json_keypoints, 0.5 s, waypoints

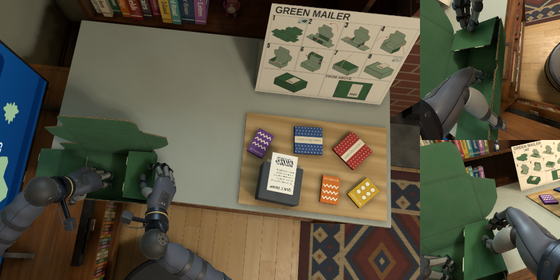R 542 76 246, 46 59 -66, 84 -53 11, 21, tips 20 34 121, 21 66 124, 4 74 124, -12 81 121, -27 83 109. L 473 245 194, -17 23 -96, -61 74 29, 96, tips 16 18 121, 21 -104 125, 1 -119 122, -12 -107 122, -28 -103 103. Base. Camera 431 -125 1214, 24 3 -97, 12 -99 0
{"right": {"points": [486.7, 4.5, 325.3, 525.0, 86.7, 244.1, 559.5, 65.0, 248.8], "thumb": [19.6, 34.4, 121.3], "index": [20.7, 66.5, 123.6], "middle": [4.3, 74.4, 123.9], "ring": [-12.1, 80.9, 121.4], "little": [-27.2, 83.1, 109.1]}, "left": {"points": [493.1, 217.4, 308.5, 437.7, 288.2, 210.1, 508.8, 202.8, 177.0], "thumb": [16.5, 17.9, 120.6], "index": [20.9, -104.2, 124.7], "middle": [0.9, -118.6, 121.6], "ring": [-12.5, -106.7, 121.9], "little": [-27.6, -103.1, 102.9]}, "base": [0.0, 0.0, 0.000]}

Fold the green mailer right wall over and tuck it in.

{"right": {"points": [496.3, 28.5, 342.6, 500.4, 98.9, 236.8, 578.1, 72.1, 255.6], "thumb": [10.7, 0.7, 123.8], "index": [20.7, 80.1, 125.6], "middle": [4.3, 80.7, 125.9], "ring": [-12.2, 80.7, 121.4], "little": [-27.2, 83.3, 109.4]}, "left": {"points": [496.9, 214.0, 294.3, 437.1, 287.9, 200.8, 505.9, 203.0, 161.8], "thumb": [15.8, 18.0, 120.7], "index": [20.9, -104.4, 124.9], "middle": [2.2, -127.8, 119.3], "ring": [-12.4, -106.6, 121.9], "little": [-27.6, -104.3, 101.9]}, "base": [0.1, 0.0, 0.000]}
